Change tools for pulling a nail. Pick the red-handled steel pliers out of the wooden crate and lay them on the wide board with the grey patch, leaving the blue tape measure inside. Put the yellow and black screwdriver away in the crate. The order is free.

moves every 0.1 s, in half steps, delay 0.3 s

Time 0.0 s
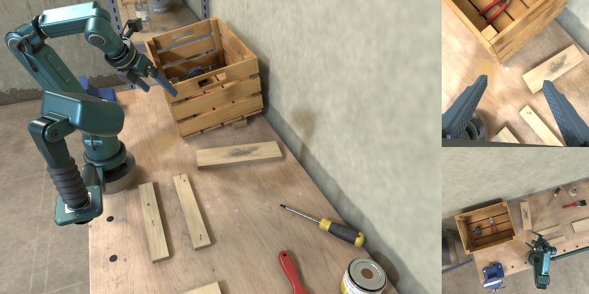C540 R458608439533583545588491453080

hold
R504498514502492498500
R511494536504480492500
R520488571508462484500
R527484601513446476500
R532482627513434470500
R536482643513428466500
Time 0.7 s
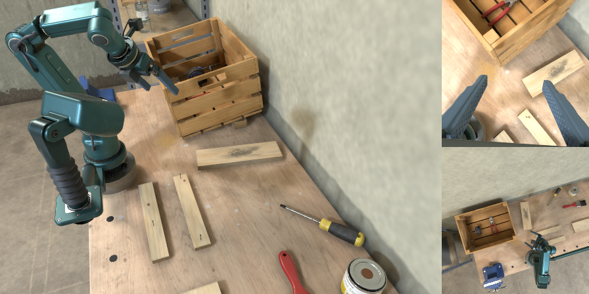C540 R459608442532582548590489458080

R536490651511426462500
R535502653507428458500
R534520647501428456500
R534540641495430454500
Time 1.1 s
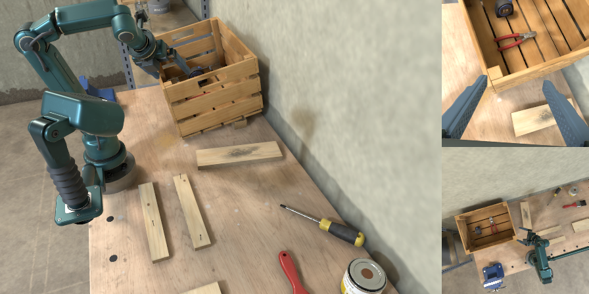C540 R465605462524574563597476491080

R534558633487428454500
R534574625481428453500
R533586613473428453500
R531596603467426453500
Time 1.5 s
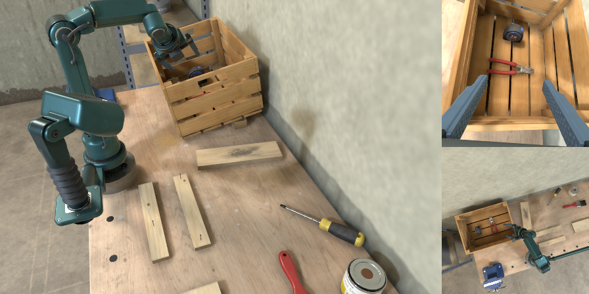C540 R470609485514570570584454528080

R529598587459424453500
R526594573453424453500
R524584555447426454500
R521570541443430454500
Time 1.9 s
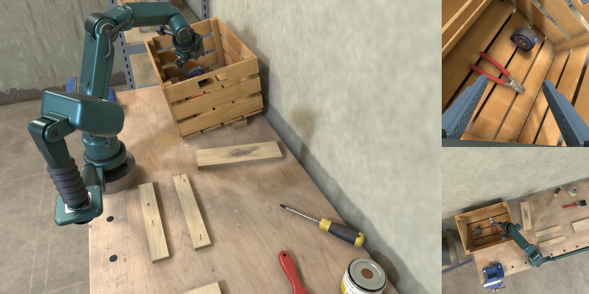C540 R476622504505578563552444565080

R519554525441436454500
R516538512443442456500
R512528504449452458500
R508522498455460465500
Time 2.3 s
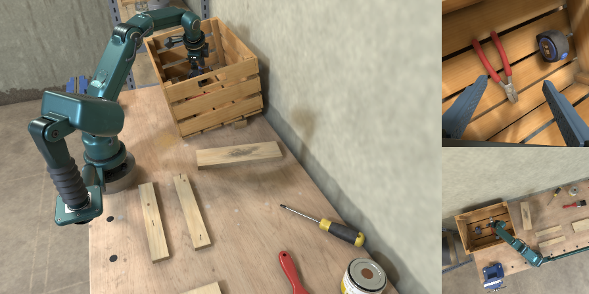C540 R479634512504591542512458590080

R506524498467472471500
R506530498479482481500
R506528500
R504520500496496496500
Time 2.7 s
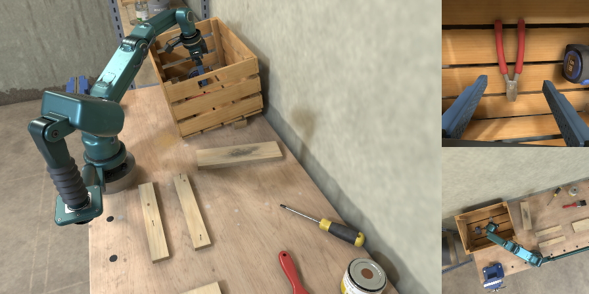C540 R481640514519597514474491596080

hold
hold
hold
R500504500
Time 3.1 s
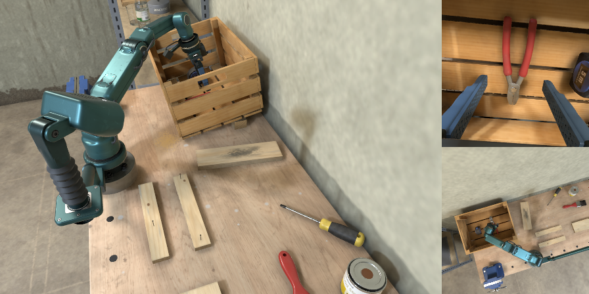C540 R482644514524597508469500595080

R502526500500500502500
R504550500
R506568500
R508570500
R508560502
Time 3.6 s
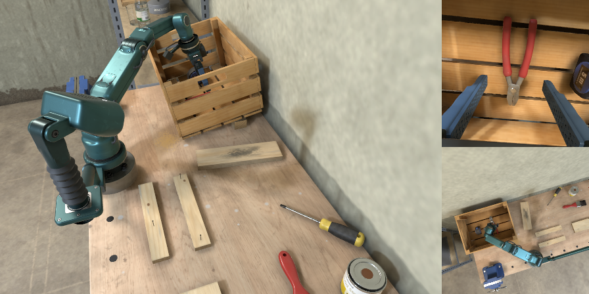C540 R482646514524597509468500595080

R506546502
R504528502
hold
hold
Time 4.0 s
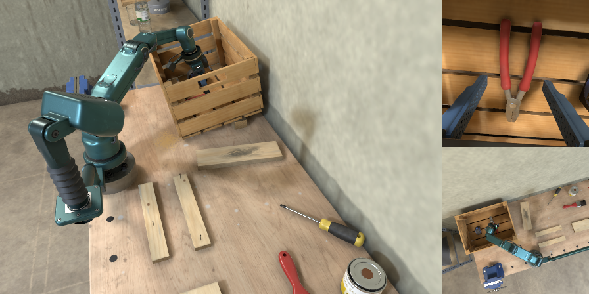C540 R483656514524597508468500595080

R500502500
hold
hold
R500500500500500500460
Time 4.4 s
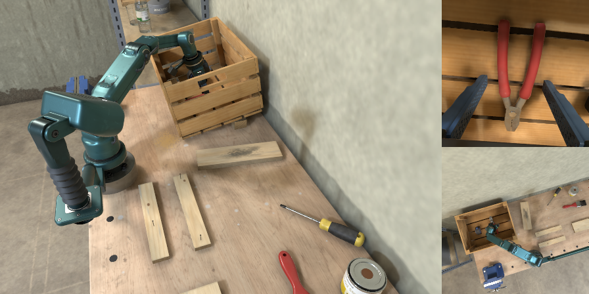C540 R483660514524597508468499595080

R500500500500500500460
R500500500500500500460
R500500500500500500460
R500500500500500500490
R500500500500500500490
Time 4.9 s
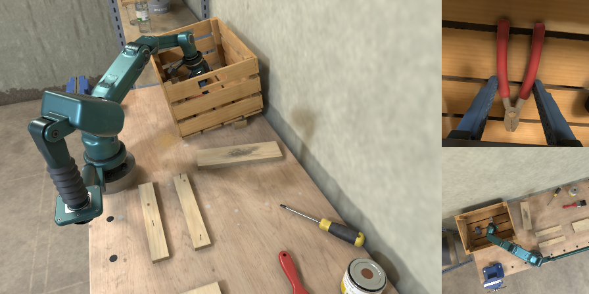C540 R483660514524597508468499595050

R500500500500500500490
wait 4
R500476500500500502500
R500452500504500504500
R502424498518498515500
R504410496531498525500
R508404490547498531500
R510400486555498532500
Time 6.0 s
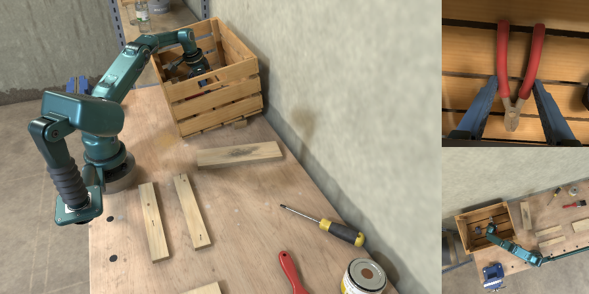C540 R483656514522597509468498595050

R511392474559500530500
R509380464559502526500
R505370450555504522500
R504364438552504518500
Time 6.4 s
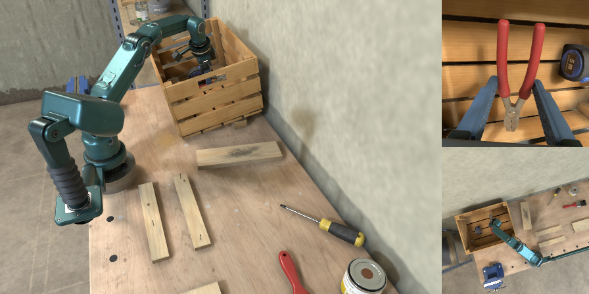C540 R484641512506594534470469590050

R504364424546504513500
R509368412540504509500
R515380398532506505500
R521398385524508501500
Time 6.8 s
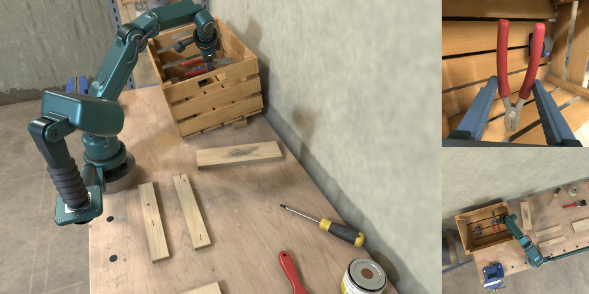C540 R486620504497579561477440576050

R534436371514510498500
R546478363504510496500
R558530368492510498500
R564572378484510500500
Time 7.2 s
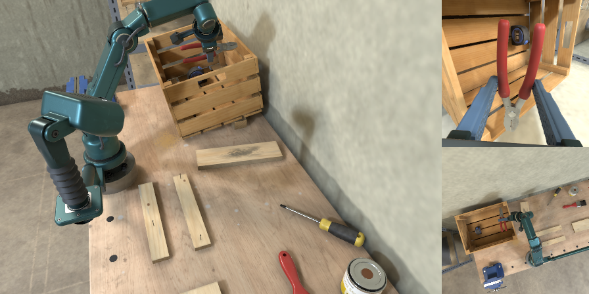C540 R488601487498566575481426565050

R565606392474510501500
R565626406464510501500
R562636420454508501500
R558640430446506500500
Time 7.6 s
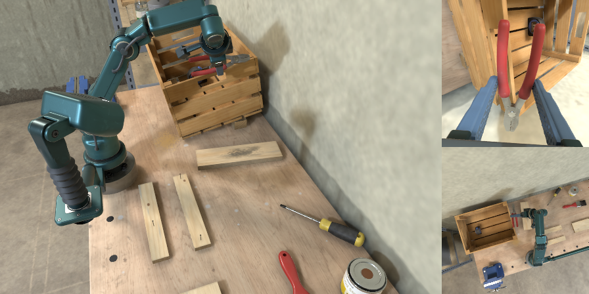C540 R497605466503568573483428568050

R552634440440504498500
R546626445436502498500
R537610453436500496500
R531594459436500496500
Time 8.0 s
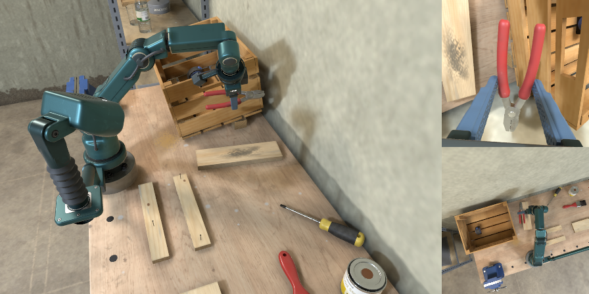C540 R506623455505582557487444581050

R523578467444498494500
R517568472452498495500
R511558480466498497500
R506550488478498497500
